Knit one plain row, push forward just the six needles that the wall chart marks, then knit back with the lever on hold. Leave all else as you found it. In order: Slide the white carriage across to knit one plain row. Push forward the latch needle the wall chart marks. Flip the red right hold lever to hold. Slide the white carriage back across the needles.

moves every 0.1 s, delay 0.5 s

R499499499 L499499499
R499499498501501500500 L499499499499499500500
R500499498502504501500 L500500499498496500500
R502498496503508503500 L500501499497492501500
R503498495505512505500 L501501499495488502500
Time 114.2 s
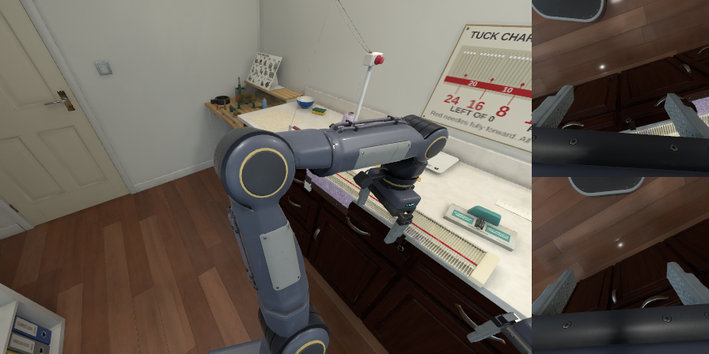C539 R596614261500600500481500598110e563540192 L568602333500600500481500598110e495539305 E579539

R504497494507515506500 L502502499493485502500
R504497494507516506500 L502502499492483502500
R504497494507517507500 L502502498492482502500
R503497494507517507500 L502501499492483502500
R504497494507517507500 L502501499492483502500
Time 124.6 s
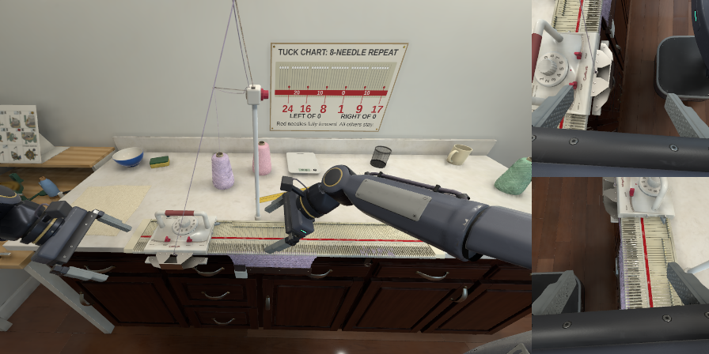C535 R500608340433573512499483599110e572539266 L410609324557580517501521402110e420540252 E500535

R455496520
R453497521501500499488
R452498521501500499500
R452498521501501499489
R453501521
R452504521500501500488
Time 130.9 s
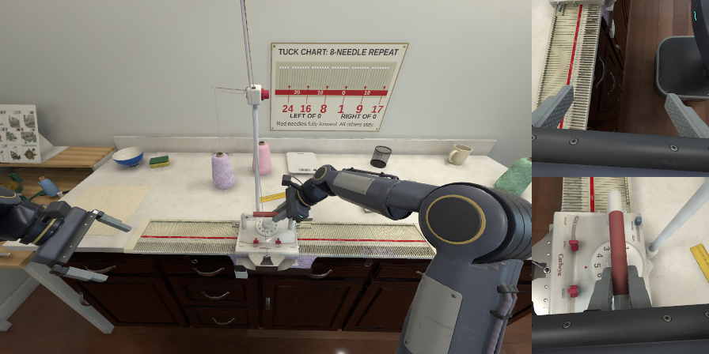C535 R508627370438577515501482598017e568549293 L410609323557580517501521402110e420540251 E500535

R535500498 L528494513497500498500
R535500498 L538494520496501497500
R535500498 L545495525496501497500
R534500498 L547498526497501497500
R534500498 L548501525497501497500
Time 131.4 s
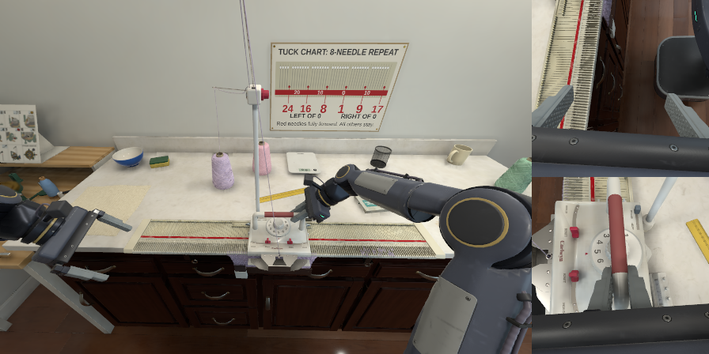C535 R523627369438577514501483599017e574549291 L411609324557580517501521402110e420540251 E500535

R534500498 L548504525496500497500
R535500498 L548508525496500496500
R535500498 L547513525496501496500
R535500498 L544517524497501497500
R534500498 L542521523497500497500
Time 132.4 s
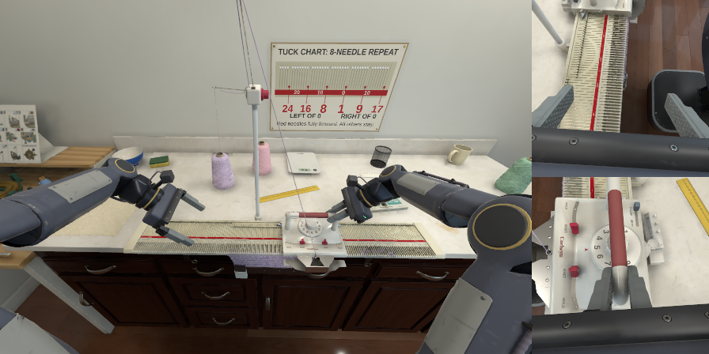C535 R553627369438577515501483598017e582551288 L454613349566575504499507400110e419544271 E500535

R526500498 L514519507
R520500499 L507512504
R513500499 L504508502
R506500499 L502503500
hold
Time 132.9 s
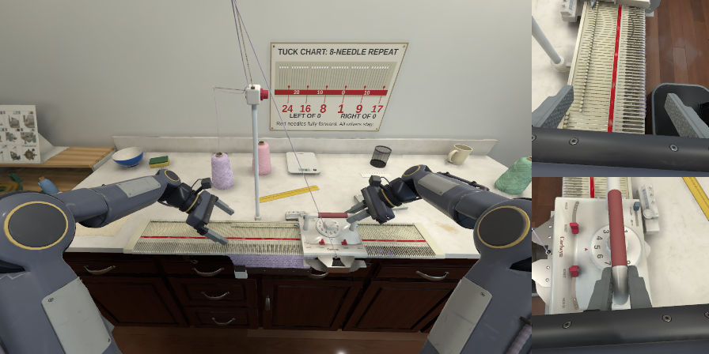C535 R569627369438577515501483598017e586554289 L472629360570571499498500400110e421551291 E500535

L500499499
hold
hold
hold
L499499499
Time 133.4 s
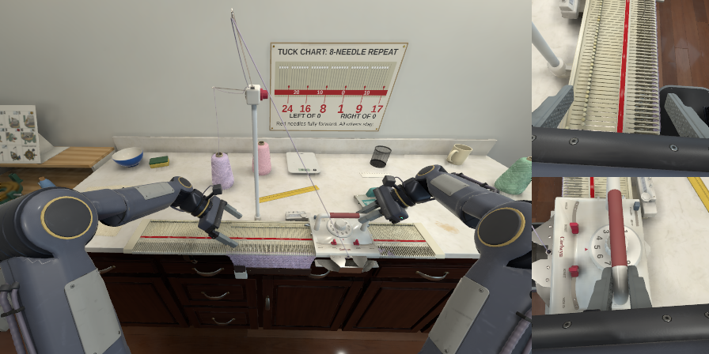C535 R577627369438577515501483598017e588556290 L477636362570571499499500400110e423554296 E500535

hold
L499500500
hold
hold
hold
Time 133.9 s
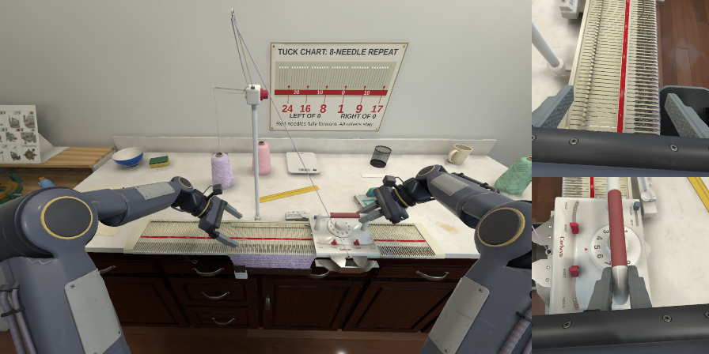C535 R577627369438577515501483598017e588556290 L477635362570571499499500400110e423554296 E500535

R503500499
R506500499
R510500499
R513500499
R516500499
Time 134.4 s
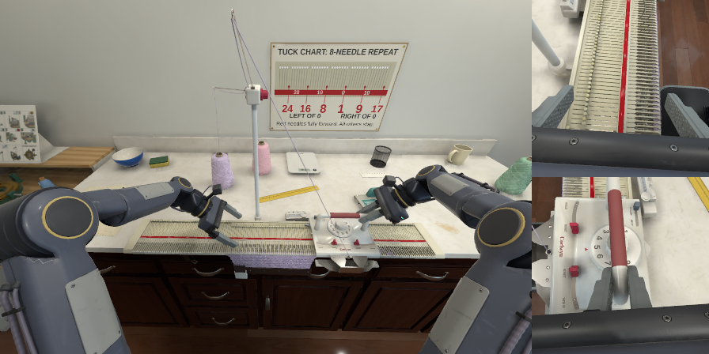C535 R577627369438577515501483598017e588556290 L476636363570571499499500400110e423555296 E500535

R517501499
R516501499
R516501499
R516501499 L500499499
R516501499
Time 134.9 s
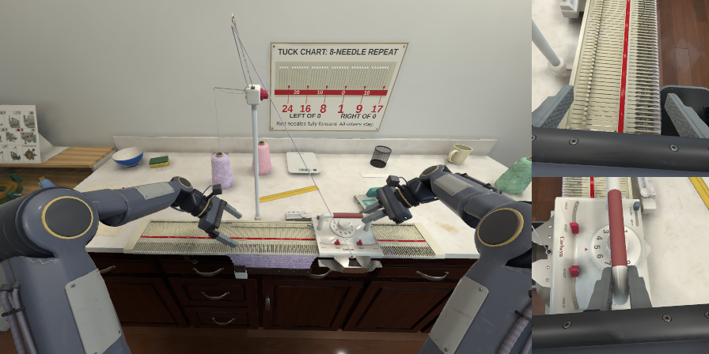C535 R581627369438577514501483598017e589557291 L476636363570571499499500400110e423555296 E500535

R512501499
R508501499
R505501499
hold
hold
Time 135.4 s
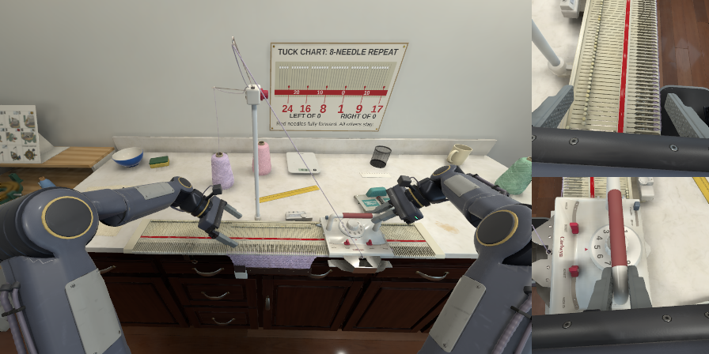C535 R589627369438577514501483598017e592559292 L476636363570571499499500400110e423555296 E500535

hold
L500504499
L500508499
L501512498
L501512498500500499500
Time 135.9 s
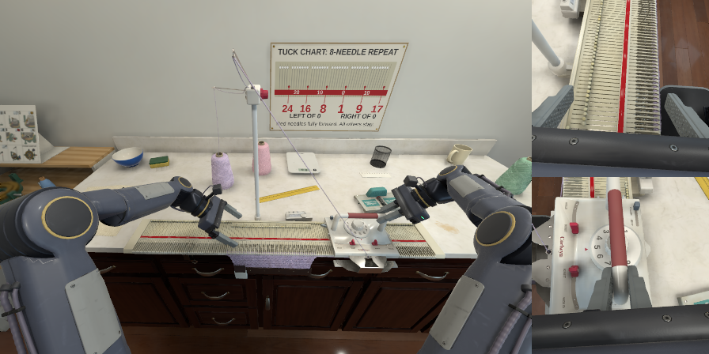C535 R592627368438577515501483598017e593561293 L476636363570571499499500400110e423555296 E500535

L501510498
L500507497
L500503493
L499501487
L499499479
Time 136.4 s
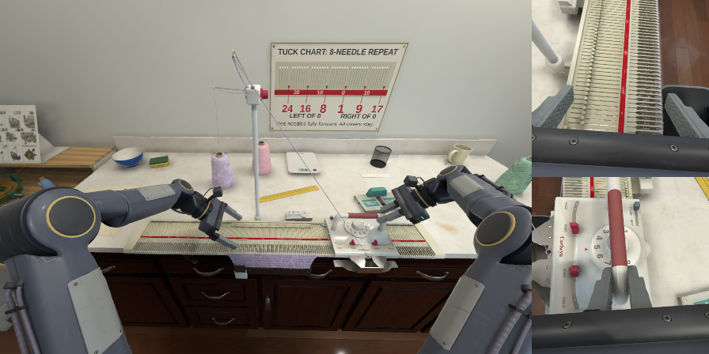C535 R592627368438577515501483598017e593561293 L476639363570571499499500400110e423556297 E500535

L499499474
L500499476
L500499482
L501496491
L503493500
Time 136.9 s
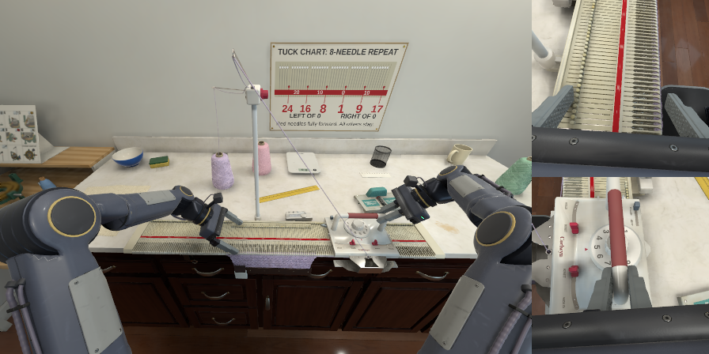C535 R592627368438577515501483598017e593561293 L477642360571570499499500400110e422556297 E500535

L512492510
L521493520
L528496524
L527500523
L520503516
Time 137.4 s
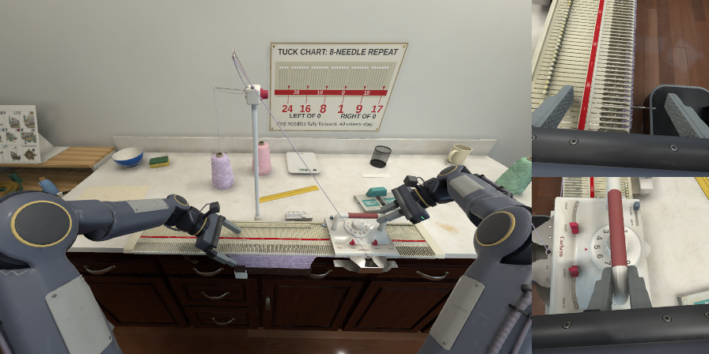C535 R592627369438577515501483598017e593561293 L477642351571570500499500400110e420552291 E500535

L510505508
L503505501500500500500
L500505497
L499503492
L499500486
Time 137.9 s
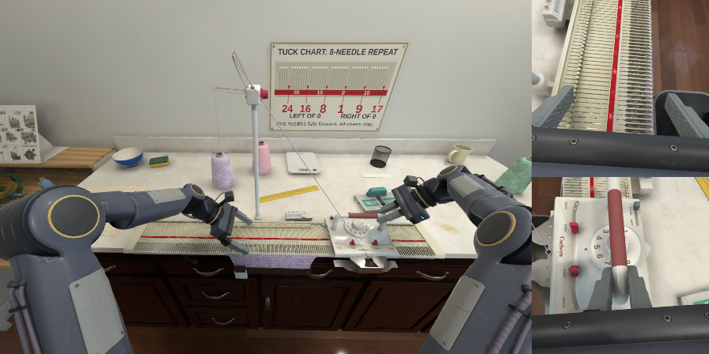C535 R592627369438577515502483598017e593561293 L487639360571570499499500400110e426555298 E500535

L499499480
L499499475
L499500476
L500499482
L500497491
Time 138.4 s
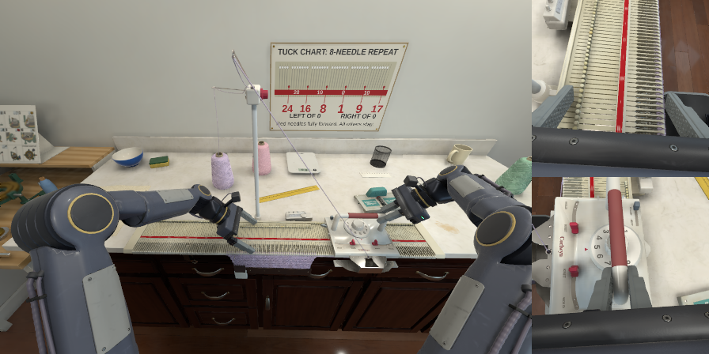C535 R592627368438577515501483598017e593561293 L490642361571571498498499400110e427556300 E500535

L503493500
L512492510
L521493520
L527496524
L528499523
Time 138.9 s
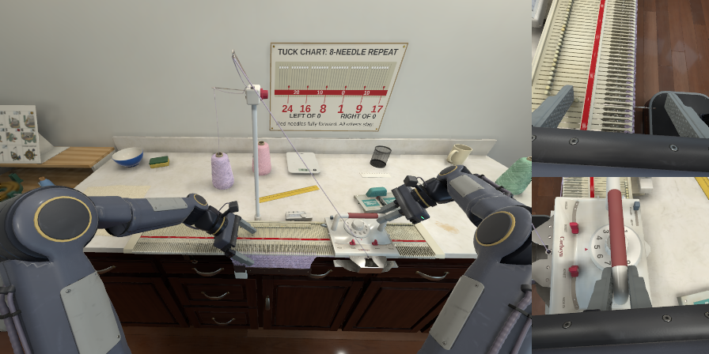C535 R592627369438577515501483598017e593561293 L489642351571571499499500400110e425552294 E500535

L520503515
L510505507
L502505502
L500504498
L499503492
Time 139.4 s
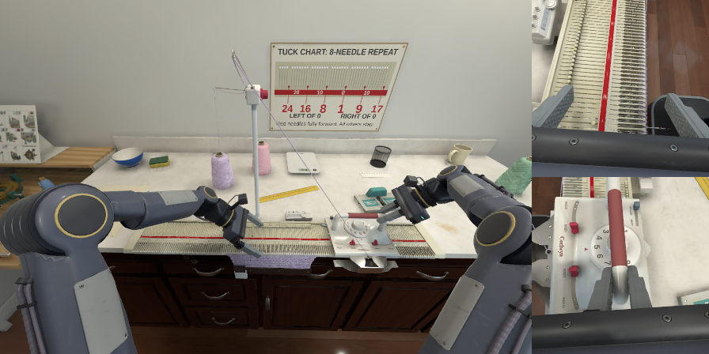C535 R592627369438577515502483598017e593561293 L497639358571571498498499400110e429554299 E500535

L499501486
L499500479
L499499475
L499499476
L499499482
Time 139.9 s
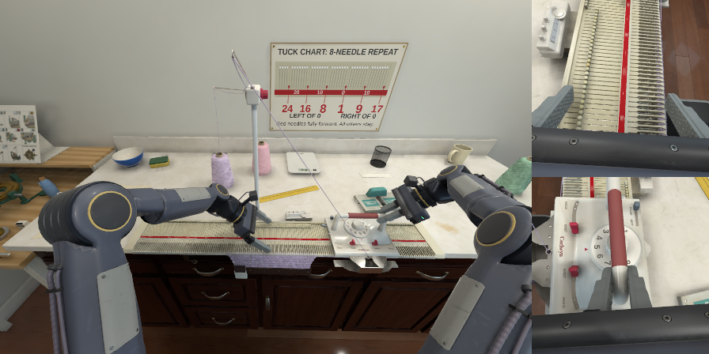C535 R592627368438577515502483598017e593561293 L503642362571571498498499400110e433557303 E500535

L500497491
L503494500
L512492511
L521493520
L528496524
